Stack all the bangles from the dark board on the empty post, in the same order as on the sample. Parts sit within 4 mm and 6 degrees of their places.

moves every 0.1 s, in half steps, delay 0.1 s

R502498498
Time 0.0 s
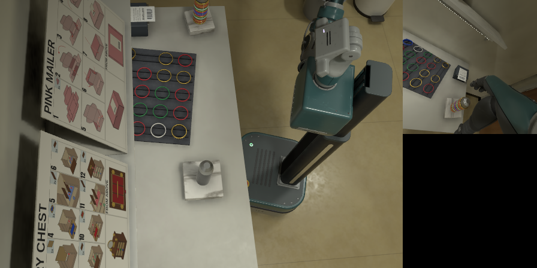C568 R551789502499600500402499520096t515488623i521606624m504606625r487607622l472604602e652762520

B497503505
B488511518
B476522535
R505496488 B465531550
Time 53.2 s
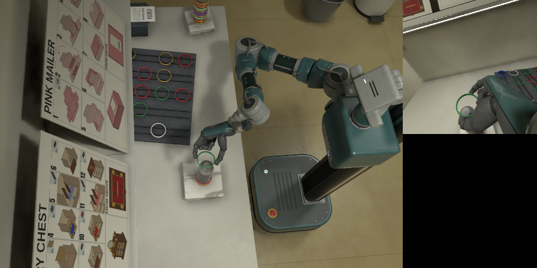C568 R536824352479565427404499526036t515512624i515582625m506543568r490541560l479541554e574828455

R508512489
R503504496
hold
hold
R499510496t500504500
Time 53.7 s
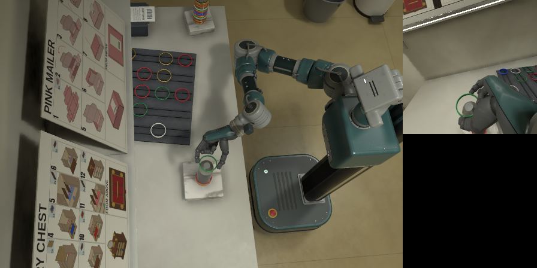C568 R537825351480564426404500526036t515512624i515582625m506543568r490541560l479541554e574829455

R499524496
R501540496e512518512
R502552500
R504564501
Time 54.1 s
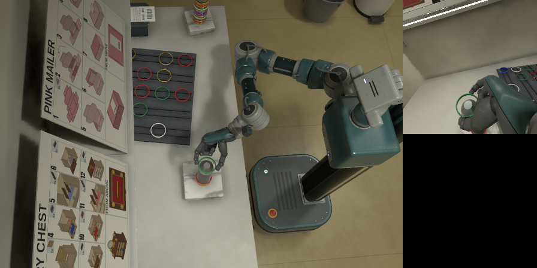C568 R536833350480564426404500526036t515511624i515582625m506543568r490541560l479541554e576833456

R504574501
R502576500
R502574500502500500500e524532513
R504568499e520526510
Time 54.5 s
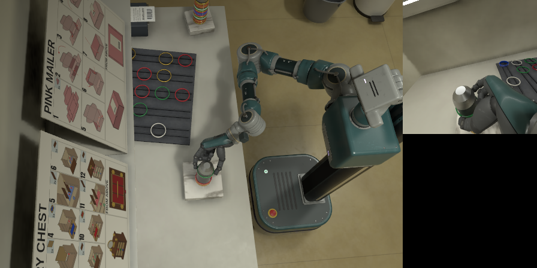C568 R536849351480564426403500526036t515511624i515582625m506543568r490541560l479541554e581842458

R504558499
R502548498
R502538498
R502526498
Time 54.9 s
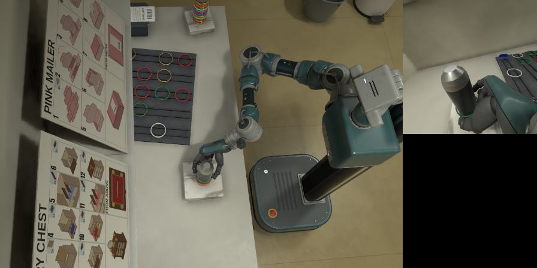C568 R536860351480565426403500526036t515511624i515582625m506543568r490541560l479541554e585847459

R502518498
hold
hold
hold
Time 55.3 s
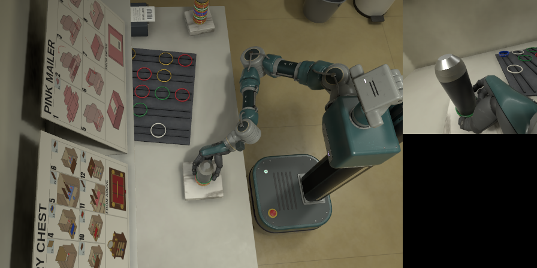C568 R536862351480565426404500526036t515511624i515582625m506543568r490541560l479541554e586848459

R502498500t499502500i500497500
R502500502t501500500i500499500
R503500505t500499500i500501500
R505498507t500498500i500502500
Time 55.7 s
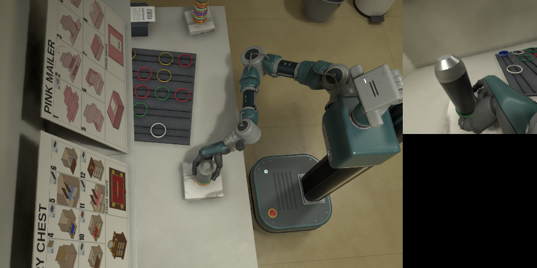C568 R536863351480565426404500526037t515511624i515582625m506543568r490541560l479541554e586848460

R507494516t500498500i500503500
R511490529t500497500i500503500
R515486550t500492500i500508500m500500503r500500502l500500502e524472554
R511482567500502500500m500500504r500499503
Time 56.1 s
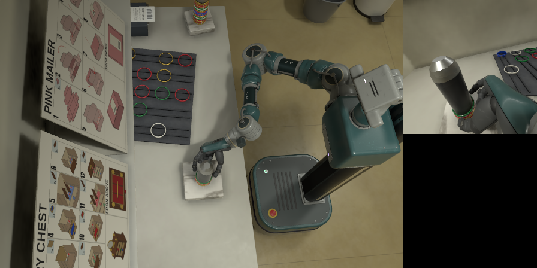C568 R538861356480565426404500526041t516508624i515586625m506543568r490541560l479541554e589845466

R493482578500512498500m500500505r500498503
R468484579503526496500r500499503l500500502
R446490567505534497500m500500502
R437496551505538497500m500500501r500500502e487492493
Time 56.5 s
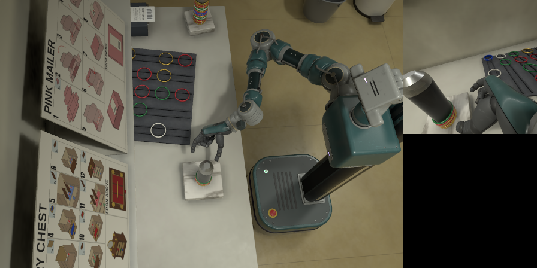C568 R534858373471566430408501538051t515502624i515592625m506543573r490540564l478541557e594840475

R436500538505538497500m500500501r500500502l500499501e478498479
R438500535505538497500l501498502e475502473
R440498535504538499500r500501501e475506471
R442498536504540499500e474504468
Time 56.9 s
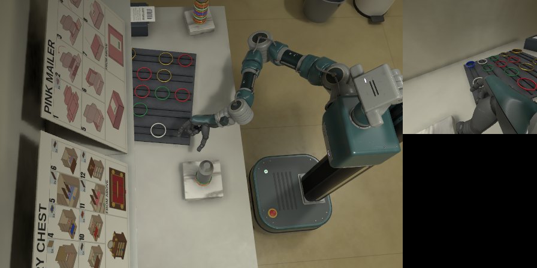C568 R519858383455568442422502562051t515502624i515592625m506543574r490540566l479539559e589840469

R440498537505540497500
R435498538505538497500
R433508540504536499500
R433516540502534498500
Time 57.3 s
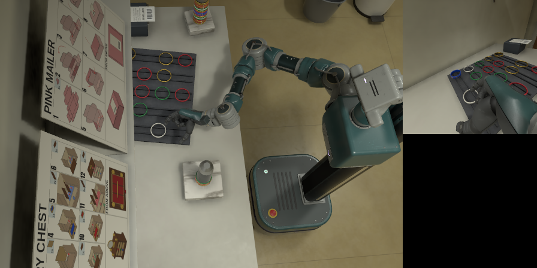C568 R502859393442571461445501584051t515502624i515592625m506543574r490540566l479539560e583841461

R449532531502524498500e486504477
R468546518502512500500
R486544508502506500500
R498532502
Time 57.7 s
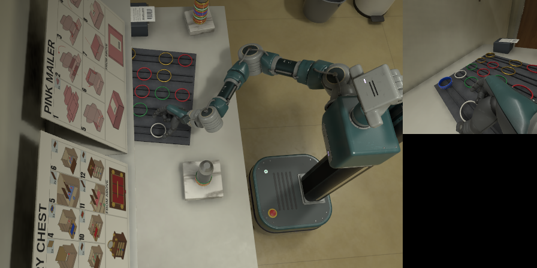C568 R494867399438572469456500590051t515502624i515592625m506543574r490540566l479539560e582843458

R502514498
hold
hold
hold
R504514499t499506500i500494500
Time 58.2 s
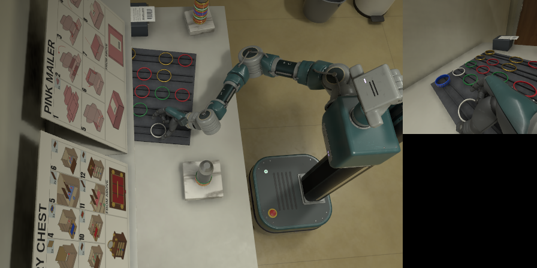C568 R494869399438572469456500590051t515502624i515592625m506543574r490540566l479539560e582844457

R504528499t499511500i500489500
R504530499t500505500i500495500m500500499r500500499l500500499
R502522498i500499500m500500501r499500500l500501500
R502512498t500503500i500498500
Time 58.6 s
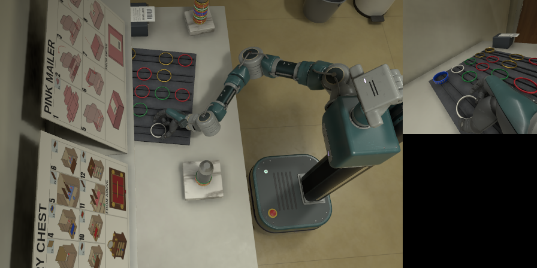C568 R494874399438572469456500590039t515509624i515584625m506543574r490540566l479539559e584846457

Rt500504500i500494500m500500499r500500499l500500499
Rt500501500i500498500m500501500r501500500l500499500
Rt500501500i500499500
Rt500505500i501496500m500500499r500500499l500500499
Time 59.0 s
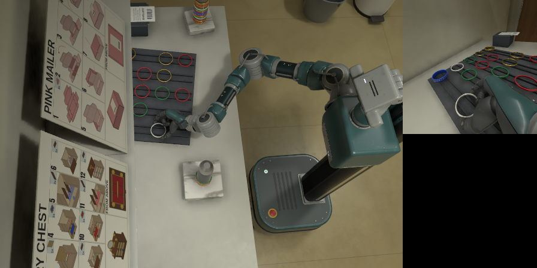C568 R494875399438572469456500590038t515510624i515582625m506544574r491540566l479539559e584847457

Rm500500497r499500497l501501498
Rt500505500i500495500l501500497
Ri500495500m500500497r500500497l501500497
R502496498t501505500m500500497r500500497
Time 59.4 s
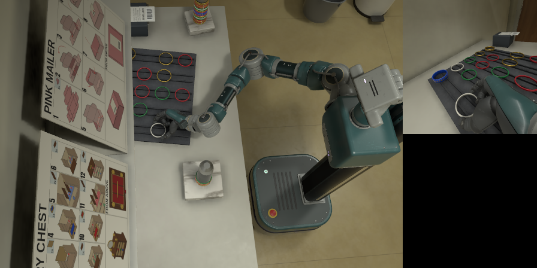C568 R494875399438572469456500590036t515511624i515582625m506544571r490540563l479539557e584847457

R502484498m500500497r500501498l500501498
R503468496502498500500r500501498e493484505
R507446493500494502500e490474510
R513428486500490502500e491472513
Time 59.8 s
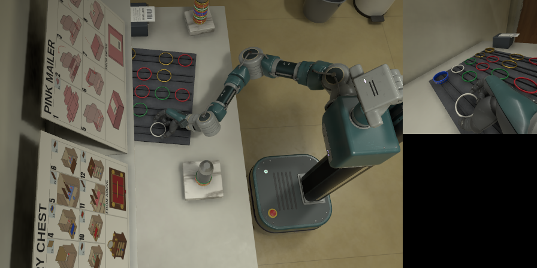C568 R494871398438572469455500589036t515511625i515581626m506544568r490541560l479540555e582844458

R525414474498482502500e493470515
R536408462498474502500e495468517
R544412452498468502500e497470518
R548418444495464503500e499472516
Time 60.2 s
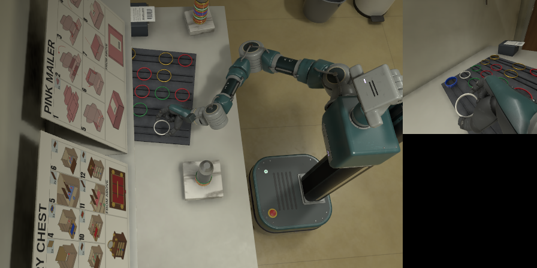C568 R500853392443571459442500581036t515511625i515581626m506544568r490541560l479540554e581837462

R550424442495462503500e499474516
R550428442497462504500e497474514
R550432440497460504500
R553436439495460503500
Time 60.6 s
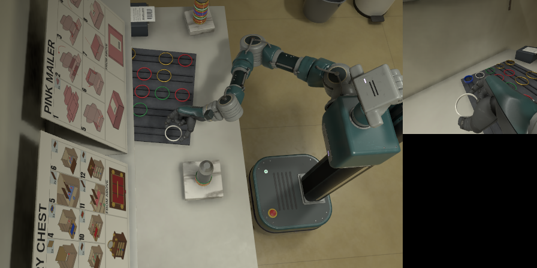C568 R511837379454568443422500562036t515511625i515581626m506544568r490541560l479540554e580832464

R560442434495462503500
R563448429495464503500
R564462425498466502500e482486478
R561474426498472502500e481490474
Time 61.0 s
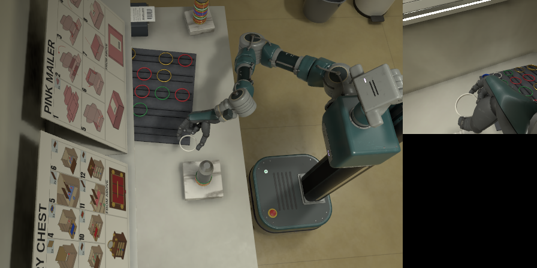C568 R526824363473566430407500536036t515511625i515581626m506544568r490541560l479540554e577829461

R555488435498480502500e484502477
R547502448498486502500e488508475
R531512465
R518516481
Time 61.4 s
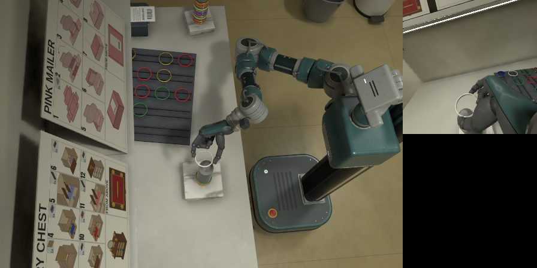C568 R535824352480564426403499526036t515511625i515581626m506544568r490541560l479540554e574829455

R510510492
R505504497
hold
hold
hold
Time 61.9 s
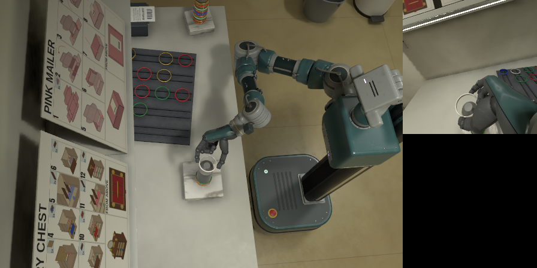C568 R536825351480564426403499526036t515511625i515581626m506544568r490541560l479540554e574830455

R501512496
R501526494
R501538496
R502548498t499505500m500500499
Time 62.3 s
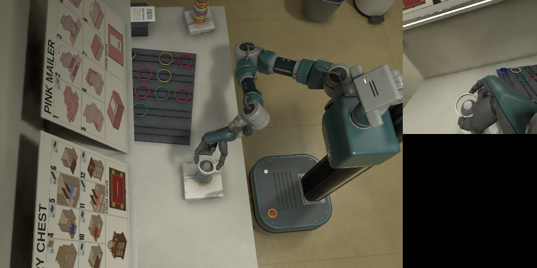C568 R536830350480564426403499526036t515511625i515581626m506544568r490541560l479540554e576834455

R502562500
R504570499e526534515
R502574498e526532515
R502572498e524532513
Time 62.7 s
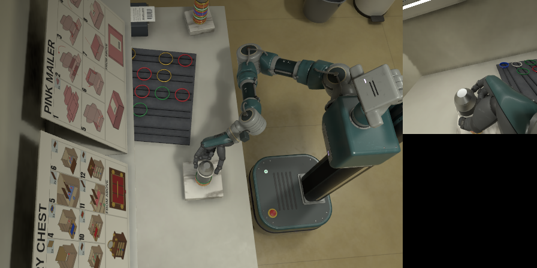C568 R536845351480564426403499526036t514511625i515582626m506544567r490541560l479540554e580841457

R502564498
R502554498
R502546498
R502536498
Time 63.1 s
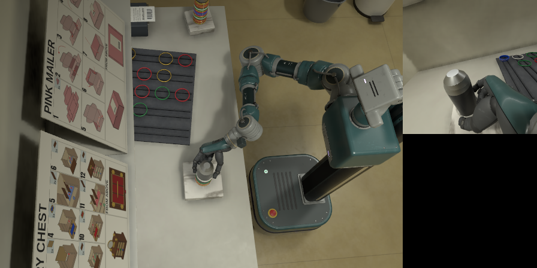C568 R536858351480564426403499526036t514511625i515582626m506544567r490541560l479540554e585847458

R502526498
R502518498
R502508498500500498500
hold
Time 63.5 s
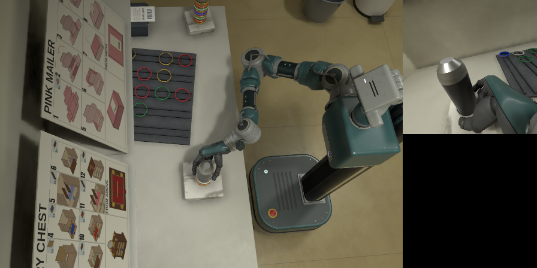C568 R536861351480564426403500526036t514511625i515582626m506544567r490541560l479540554e586849459

hold
R502500500t501504500i500496500
R504500503t500501500i500499500
R503498505t500499500i500501500
R505498507t499498500i500501500
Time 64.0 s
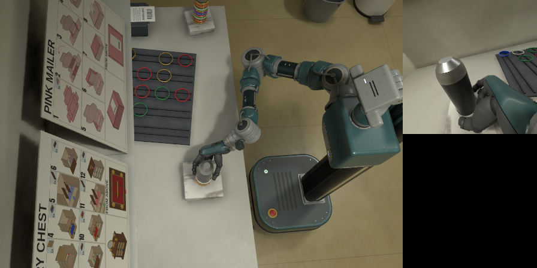C568 R536861351481565426403500526037t515511625i515583626m506544567r490541560l479540554e587849459

R507496516i500502500
R509492526t500497500i500502500e512484531
R508488544t500494500i500506500m500500501r500500501l500500501e519474547
R500486561500502500500t500492500i500508500m500500504r500500502l500500502e529470559
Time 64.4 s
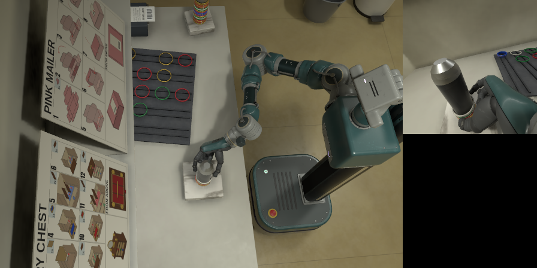C568 R537860356480565426403500526041t514508625i515585626m506544567r490541560l479540554e589846465

R480486573500508500500m500500505r500499503l500500503e532470557
R455490575502516500500t501497500m500500505r500499503e524470545
R435496571502524498500r500500502l500500502
R428498567503530496500m500500502r500500502
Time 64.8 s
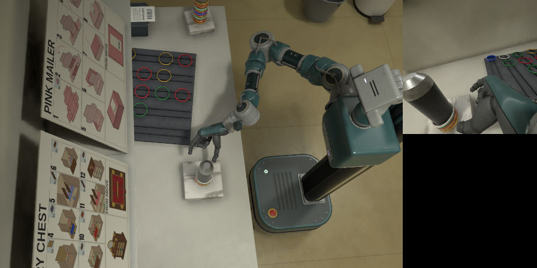C568 R529858374473565429407501536051t515502625i515592626m506544573r490540564l478540558e594840475

R429498564504534499500r500500502l500500501
R431498562504536499500
R434500556504536499500e486496489
R436500555505536497500l500499501
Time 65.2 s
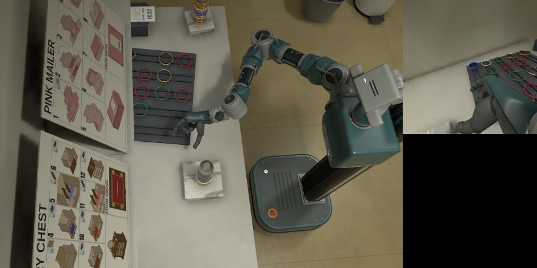C568 R514858386459567438417501556051t515502625i515592626m506544574r490540565l478540559e592839474

R437498553505536497500l501499501
R437498553502538498500
R436498555502538498500
R434498556504536499500e473494472
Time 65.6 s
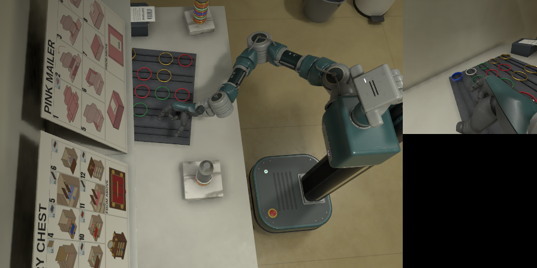C568 R500858399446569452435502576051t515502625i515592626m506544574r490540566l479539560e588840468

R429498560504534499500e469490470
R427500559504534499500e470492466
R432508558502530498500e474494466
R439520549502524498500
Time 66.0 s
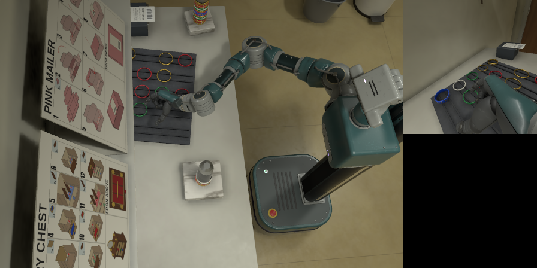C568 R482859414436571470458500591051t515502625i515592626m506544574r490540566l479539559e582838462

R459536535502516498500
R478542520502508500500
R492538509
R500530502
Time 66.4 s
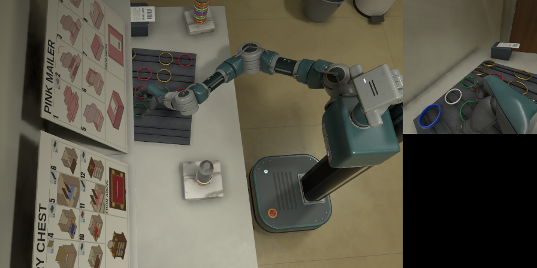C568 R475866420435572476465500594051t515502625i515592626m506544574r490540566l479539559e581840458

hold
R503504496
hold
hold
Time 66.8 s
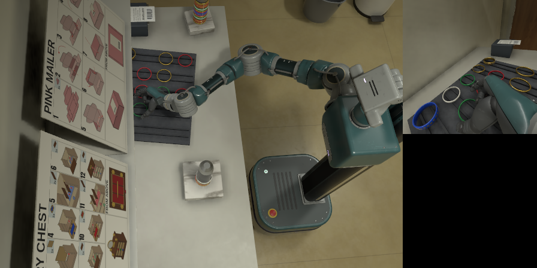C568 R475869420435572476465500594051t515502625i515592626m506544574r490540566l479539560e581841458

R504512501t500501500i500499500
R506524501t500507500i500493500
R506528499t500510500i500489500
R502520498t500499500i500501500
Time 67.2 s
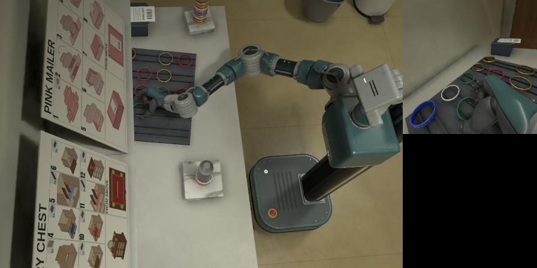C568 R475873420435572476465500594045t515505625i515588626m506544574r490540566l479539560e582843458

R502510498t500504500i501497500m500500498r500501499l500500499
R502502498t500500499i500498500m500500501r499500500l499500500
Ri500497499m500500501r500500501l500500501
Rt500503500i500497500r500500501l500500501
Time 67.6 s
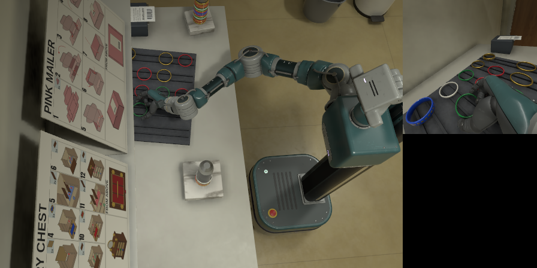C568 R475875420435572476465500594039t515509624i515583625m506544574r490540566l479539560e582844457

Rl501500500
Rt500506500i500495500m500500497r500500497l500500498
hold
Rm500500497r500500497l500500497
R502496498t500505500i501495500m500500497r500500497
